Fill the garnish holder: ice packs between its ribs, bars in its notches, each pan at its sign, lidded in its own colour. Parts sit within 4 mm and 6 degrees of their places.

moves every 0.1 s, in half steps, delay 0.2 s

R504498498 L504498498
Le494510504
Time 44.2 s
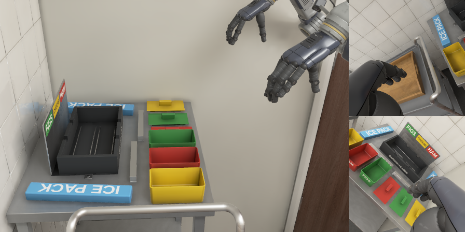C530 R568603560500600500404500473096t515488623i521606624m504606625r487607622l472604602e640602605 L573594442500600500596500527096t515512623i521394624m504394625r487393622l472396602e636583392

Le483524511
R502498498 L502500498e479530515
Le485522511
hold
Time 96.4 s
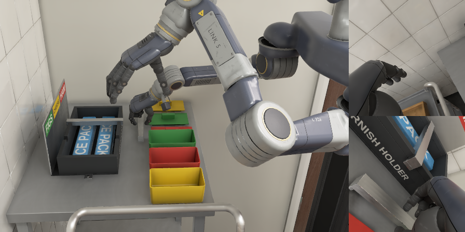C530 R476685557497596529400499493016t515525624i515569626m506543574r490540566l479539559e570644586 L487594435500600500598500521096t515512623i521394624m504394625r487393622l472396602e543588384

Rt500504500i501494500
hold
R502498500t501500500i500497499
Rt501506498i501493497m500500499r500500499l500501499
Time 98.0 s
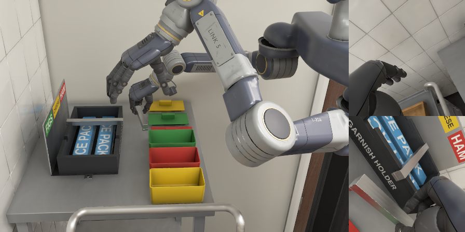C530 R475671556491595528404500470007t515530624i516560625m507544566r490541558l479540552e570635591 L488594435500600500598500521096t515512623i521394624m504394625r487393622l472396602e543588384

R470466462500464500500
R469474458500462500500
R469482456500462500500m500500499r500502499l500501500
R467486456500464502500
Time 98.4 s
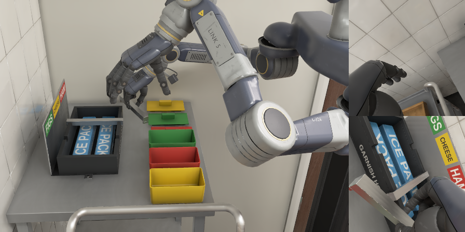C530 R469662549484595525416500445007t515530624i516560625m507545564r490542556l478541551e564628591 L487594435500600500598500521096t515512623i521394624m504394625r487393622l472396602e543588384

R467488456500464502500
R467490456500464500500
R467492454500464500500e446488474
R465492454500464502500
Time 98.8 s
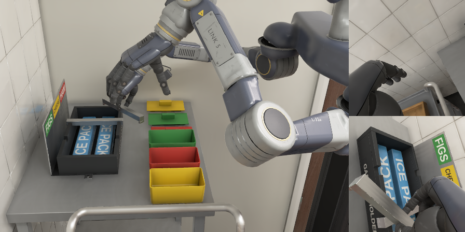C530 R461659539477595519436500424007t515530624i516560625m507545563r490543556l478542551e554627587 L487594435500600500598500521096t515512623i521394624m504394625r487393622l472396602e543588384

R465494456500462502500
R467498456500462500500
R465498456500464500500
R465500456500464502500
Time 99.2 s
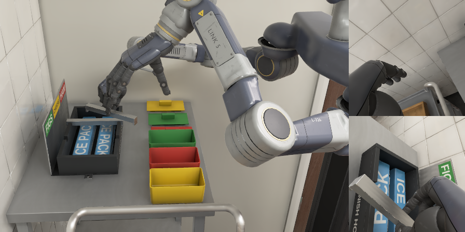C530 R453658529473596511460499408007t515530624i516560625m507545563r490543556l478542551e542625581 L487594435500600500598500521096t515512623i521394624m504394625r487393622l472396602e543588384

R465502456502464502500
R469506458502466502500
R472512464500468500500
R482518475500474500500
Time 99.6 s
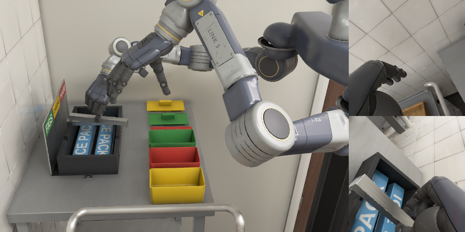C530 R444659519470595504487500401007t515530624i516560625m507545563r490543556l478542551e530624570 L487594435500600500598500521096t515512623i521394624m504394625r487393622l472396602e543588385

R495522488500486502500
R502518496500494502500
hold
hold
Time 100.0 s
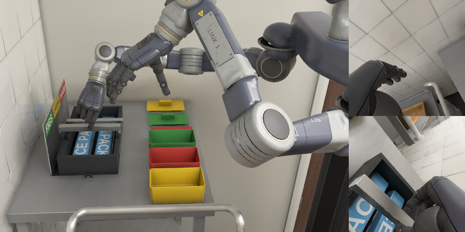C530 R439663513470595498506499400007t515530624i516560625m507545563r490543556l478542551e523624560 L487594435500600500598500521096t515512623i521394624m504394625r487393622l472396602e543588384

R502498500
hold
hold
R504502496506500498500e494490494
R507508492512500499500e494488494
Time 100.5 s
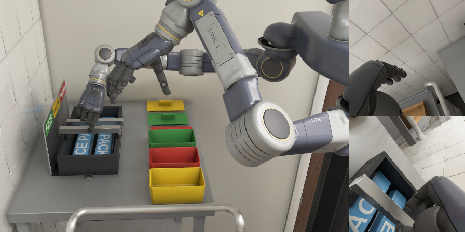C530 R439665513470595497507499400007t515530624i516560625m507545563r490543556l478542551e523624560 L487594435500600500598500521096t515512623i521394624m504394625r487393622l472396602e543588384

R505512492516500501500e493490492
R504514496518500501500
R502510498518500501500
R502506498518500501500
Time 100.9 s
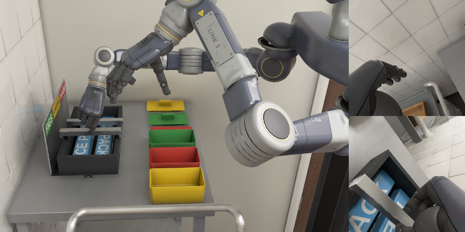C530 R440667512470595505507507400007t515530624i516560625m507545563r490543556l478542551e522623559 L487594435500600500598500521096t515512623i521394624m504394625r487393622l472396602e543588384

R504504498512500501500
R504506498506500500500
R504504496
R504502494
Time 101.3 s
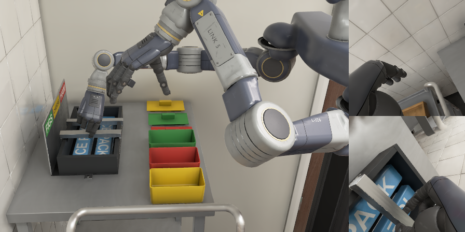C530 R440669513470594516507519402007t515530624i516560625m507545563r490543556l478542551e521621558 L487594435500600500598500521096t515512623i521394624m504394625r487393622l472396602e543588384

R504498494494500500500
R502498496488500499500
R502500504480500501500
R504500506474500500500
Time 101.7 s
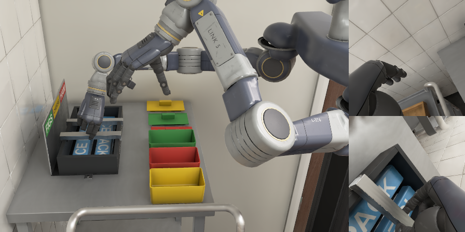C530 R440670512470594515507518402007t515530624i516560625m507545563r490543556l478542551e521622558 L487594435500600500598500520096t515512623i521394624m504394625r487393622l472396602e543588385

R504498504482500499500
hold
hold
R502498498500500500500
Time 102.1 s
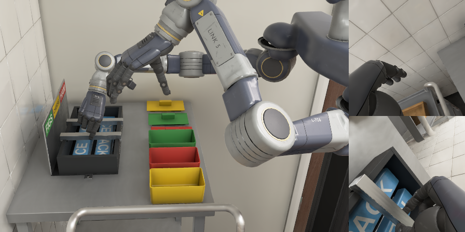C530 R440670513470596501507503400007t515530624i516560625m507545563r490543556l478542551e523626559 L487594435500600500598500520096t515512623i521394624m504394625r487393622l472396602e543588384

hold
hold
R504502500496500502500
R506506500492500501500
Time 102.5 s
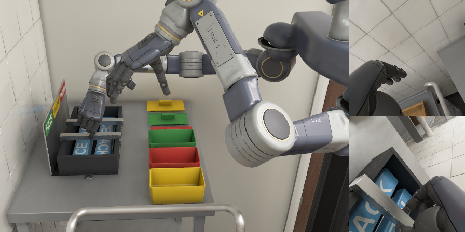C530 R440670512471596501507503400007t515530624i516560625m507545563r490543556l478542551e523626559 L487594435500600500598500521096t515512623i521394624m504394625r487393622l472396602e543588384

R506506500
R504504500
R502504498
R502502498
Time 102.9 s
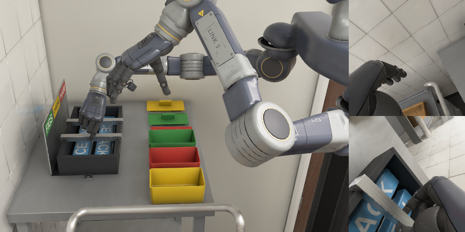C530 R440672513470595497507499400007t515530624i516560625m507545563r490543556l478542551e524628560 L487594435500600500598500521096t515512623i521394624m504394625r487393622l472396602e543588384

R504500498
hold
hold
hold
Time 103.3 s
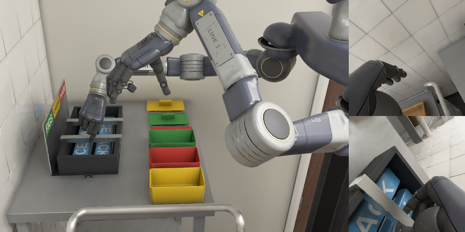C530 R440673512470595497507499400007t515530624i516560625m507545563r490543556l478542551e524628559 L487594435500600500598500521096t515512623i521394624m504394625r487393622l472396602e543588384

hold
hold
Rt501515495i502487496
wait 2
R504500498t500507498i501493498
R504500498500500498500t500499500i500499500
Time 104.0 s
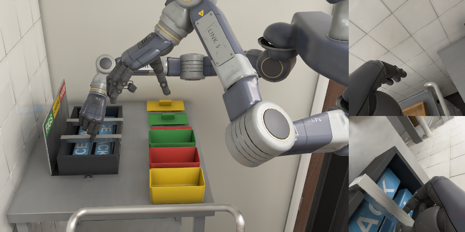C530 R440673513470595497507499400007t515531624i515561626m507545563r490543556l478542551e524628559 L487594435500600500598500521096t515512623i521394624m504394625r487393622l472396602e543588384

Rt500498500i500501500
R502496498t501497500i500502500
R502488498500500502500t501497500i500504499
R502478500t500496500i499506499m500500502r500499502l500499501e498484504
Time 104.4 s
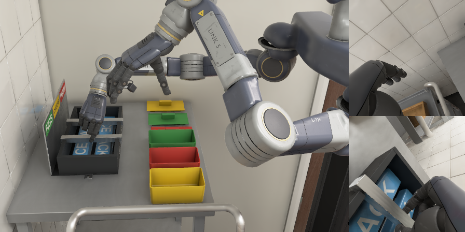C530 R440673513471596497507499400010t515528624i515562626m507545563r490543556l478542551e523628559 L487594435500600500598500521096t515512623i521394624m504394625r487393622l472396602e543588385

R502466500i500505500m500497504r500496504l501498505
R504458498t500499500m500500505r500499505l500499503
R504464496m500500504r500499503l501499505
R502472498m500500503r500501504l501499504
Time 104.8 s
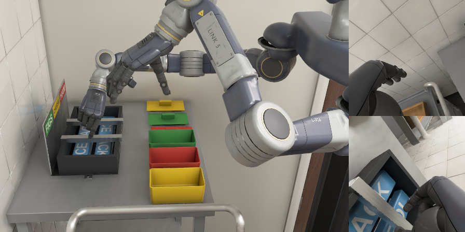C530 R440668513470595497507499400016t515525624i515568625m507543566r490541559l478540554e523626560 L487594435500600500598500521096t515512623i521394624m504394625r487393622l472396602e543588384

Rm500500502
Rm500500502r500500503l500499502
Rm500500502r500500502
Rm500500502l500500501
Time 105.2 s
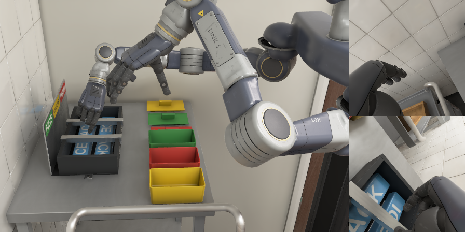C530 R440663513470595497507499400016t515525624i516568625m507544569r490541563l479539558e523623561 L487594435500600500598500521096t515512623i521394624m504394625r487393622l472396602e543588384

Rm500499503r500500501
Rt500497501i500506501m499500506
Rt499485502i501518502m499503522r500499501
Rt500475502i504527501m498524543
Rt500472499i505528498m499554545
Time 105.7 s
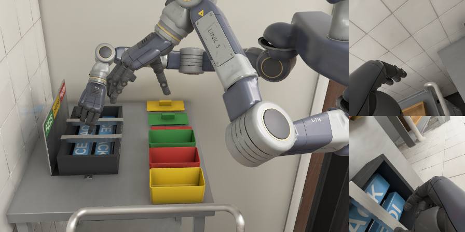C530 R440663512470595497507499400020t515523625i516572626m506543576r490541565l478539559e523623561 L487594435500600500598500521096t515512623i521394624m504394625r487393622l472396602e543588384

Rt500477496i506518497m500553528
Rt500487497i505510498m502536509
Rm502517500
hold
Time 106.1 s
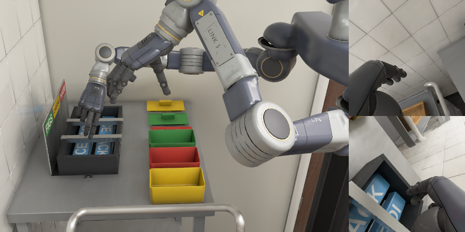C530 R440663512470595497507499400092t515492624i522603625m505595626r490540566l478539559e523623561 L487594435500600500598500521096t515512623i521394624m504394625r487393622l472396602e543588384

hold
R520498493500500502500t500504501i500497501m500497500
R541498487500500504500i500498500m500498500
R565498482502500506500t500510502i500494501m500494500r500500498l501500498
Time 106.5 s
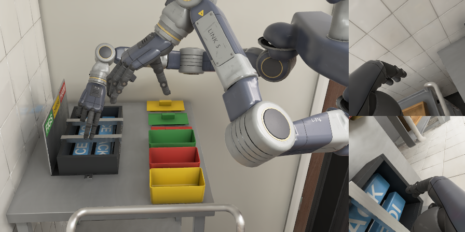C530 R440663512470595497507499400096t515488623i524604625m507606625r490540566l478539559e523623561 L487594435500600500598500521096t515512623i521394624m504394625r487393622l472396602e543588384

R586498473499500508500t500503501i500502499m500499500r499500500l501500500e553528553
R600500468499500510500t500499500i500503499m500499500r500500501e561532552
R606502467499500510500r500500501l500500501e561532544
R606500465499500510500e560528538
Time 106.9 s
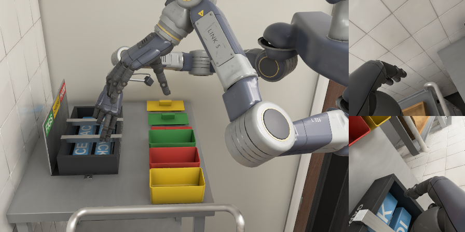C530 R456663508465594497507500400089t515495625i523597627m507601625r490540565l479539559e532629571 L487594435500600500598500521096t515512623i521394624m504394625r487393622l472396602e543588385

R606502465499498508500e556526530
R606502465499498508500e553524523
R606502465499498510500e553522521
R604504467499498510500
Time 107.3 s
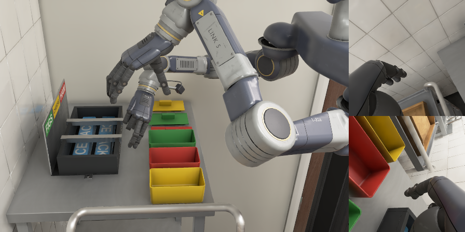C530 R479664501458591497507500400092t515492624i523598627m507601625r490540566l479539559e546635580 L487594435500600500598500520096t515512623i521394624m504394625r487393622l472396602e543588385

R602504467499500508500
R590506470499500508500
R572508477500498506500
R545514487
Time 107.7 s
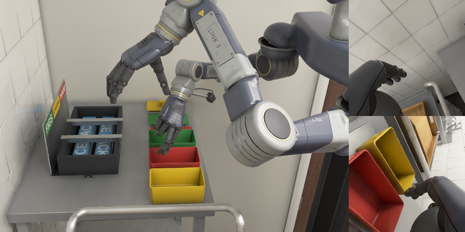C530 R501665494451587497507500400092t515492624i523598627m507601625r490540566l479539559e558641584 L488594435500600500598500521096t515512623i521394624m504394625r487393622l472396602e543588385

R520518493500500500500
R508512497
hold
hold
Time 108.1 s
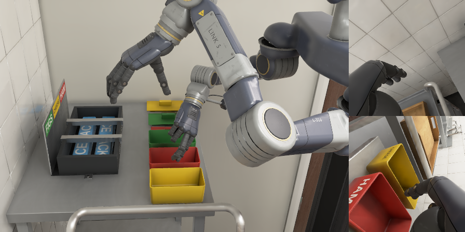C530 R509668491449586496507500400092t515492624i523598627m507601625r490540566l479539559e564645584 L487594435500600500598500521096t515512623i521394624m504394625r487393622l472396602e543588385

hold
R502498498496496500500e504496502
R502498494492494499500e510502503
R503496492484490501500
R503494488478486499500
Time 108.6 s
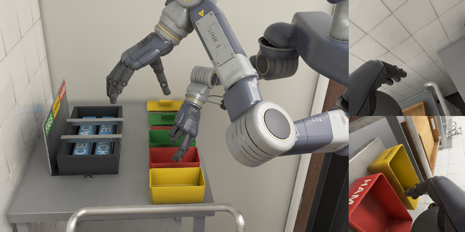C530 R509668491450586495508499400092t515492624i523598627m507601625r490540566l479539559e565645584 L487594435500600500598500520096t515512623i521394624m504394625r487393622l472396602e543588385

R501494486474486498500
R501494486472484498500
R501494488476484498500
R501494490480488499500
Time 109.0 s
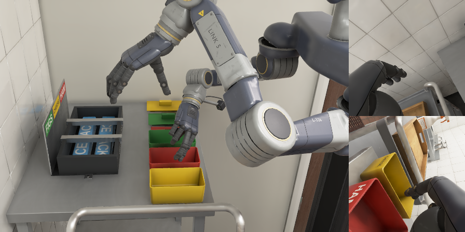C530 R509667488452584477517483403093t515492624i523598627m507601625r490540566l479539559e571649583 L488594435500600500598500521096t515512623i521394624m504394625r487393622l472396602e543588385

R503496492484492499500
R502500494488494499500
R502516496e506508494
R502530498
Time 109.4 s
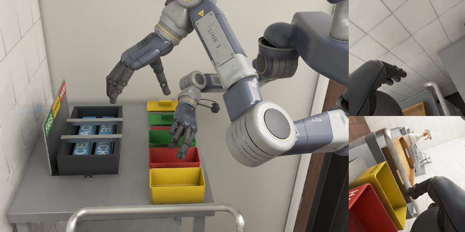C530 R509666485456580459526468409093t515492624i523598627m507601625r490540566l479539559e575655580 L487594435500600500598500521096t515512623i521394624m504394625r487393622l472396602e543588385

R502532500
R502528500
R502516502
R502504506
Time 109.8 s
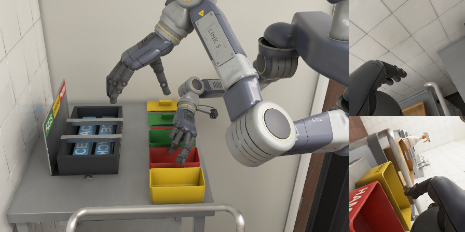C530 R509671485456579456527465410093t515492624i523598627m507601625r490540566l479539559e578657578 L487594435500600500598500521096t515512623i521394624m504394625r487393622l472396602e543588385

R501500508
R501498508
R502492502
R502484496
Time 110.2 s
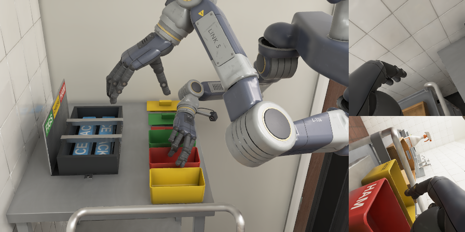C530 R509673486456579456527465410093t515492624i523598627m507601625r490540566l479539559e580658577 L487594435500600500598500521096t515512623i521394624m504394625r487393622l472396602e543588385

R502468494
R504458496
R504470500504502500500
R502490504510506501500
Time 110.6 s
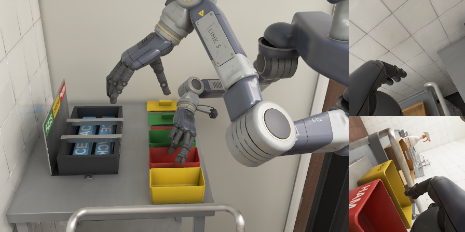C530 R509670486456579456527465410093t515492624i523598627m507601625r490540566l479539559e578657578 L487594435500600500598500521096t515512623i521394624m504394625r487393622l472396602e543588385

R504500506516510503500e485472517
R503504508522512503500
R503504510526514502500
R503504512526516502500
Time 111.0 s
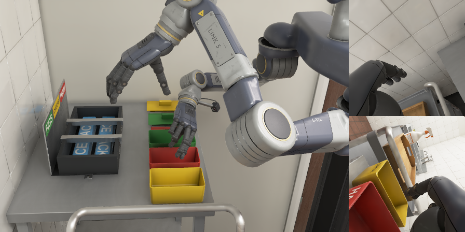C530 R509666487454581464523472407093t515492624i523599627m507601625r490540566l479539559e575652582 L487594435500600500598500521096t515512623i521394624m504394625r487393622l472396602e543588385

R503502512524516502500
R503502508522514501500
R502502506516510501500
R502500504510506501500
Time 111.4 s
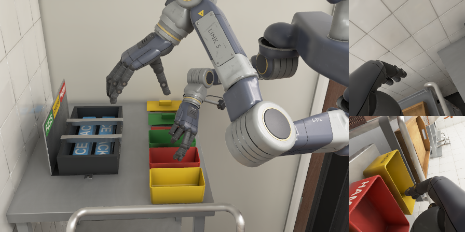C530 R509667491450586486513491401093t515492624i523599626m507601625r490540566l479539559e569645585 L487594435500600500598500521096t515512623i521394624m504394625r487393622l472396602e543588385

hold
R502500500502500502500
hold
hold
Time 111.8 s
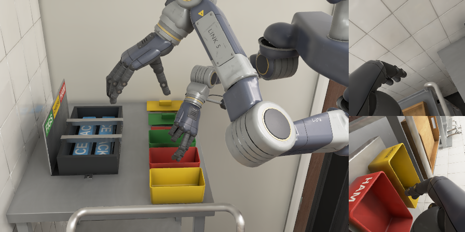C530 R509668492449586496507500400093t515492624i523599626m507601625r490540566l479539559e565643585 L487594435500600500598500521096t515512623i521394624m504394625r487393622l472396602e543588385

R502498496496498500500
R503496492490494499500
R503496490484490499500
R503496488478486499500
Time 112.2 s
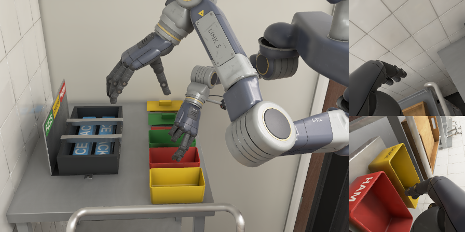C530 R509668492449586495508499400093t515492624i523599626m507601625r490540566l479539559e566643585 L487594435500600500598500521096t515512623i521394624m504394625r487393622l472396602e543588385

R503494484474484498500
R501494482474484498500e521524489
R501494484476486498500e517524487
R501496486478488499500e513528483
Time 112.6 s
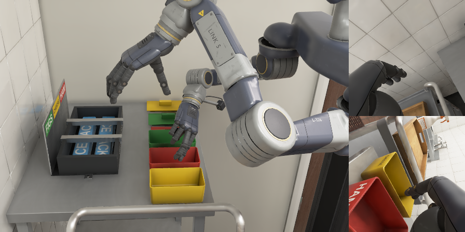C530 R509667489451584477518483403093t515492624i523599626m507601625r490540566l479539559e571647584 L488594435500600500598500521096t515512623i521394624m504394625r487393622l472396602e543588385

R503496490484490499500e509524485
R502500494490494499500e505516490
R502514496494496500500
R502530498
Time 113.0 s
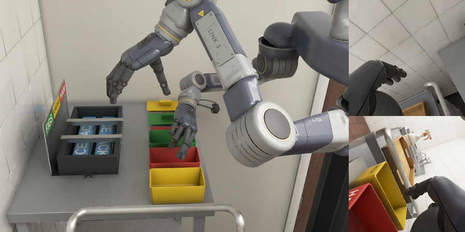C530 R509666485455579459526468409093t515492624i523599626m507601625r490540566l479539559e575653581 L487594435500600500598500521096t515512623i521394624m504394625r487393622l472396602e543588384

R502532498
R502528500
R502516504
R501506508
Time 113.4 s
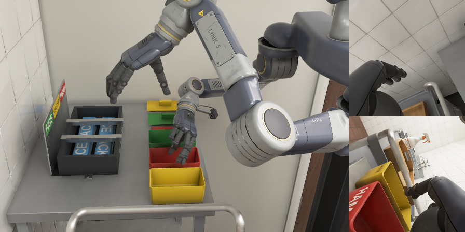C530 R509671484456578456528465411093t515492624i523599626m507601625r490540566l479539559e577656579 L487594435500600500598500521096t515512623i521394624m504394625r487393622l472396602e543588385

R501500508
R504498506
R502492502
R502484496
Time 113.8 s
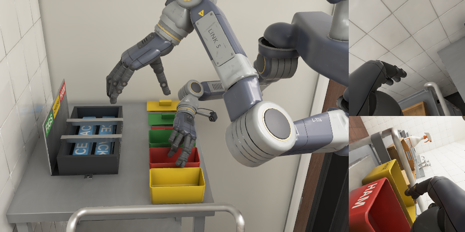C530 R509673486456578456528465411093t515492624i523599626m507601625r490540566l479539559e579657579 L487594435500600500598500521096t515512623i521394624m504394625r487393622l472396602e543588385

R502468494
R502456496502502500500e477476515
R504470500506504500500e481474517
R504490504510506501500e489480513
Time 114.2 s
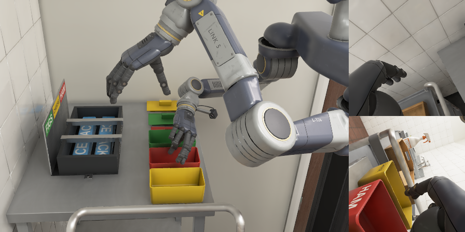C530 R509670486456578456528465411093t515492624i523599626m507601625r490540566l479539559e578656579 L487594435500600500598500521096t515512623i521394624m504394625r487393622l472396602e543588385

R503500508514508501500e487476515
R501504512520512501500
R503504514526516502500
R503504514528516504500
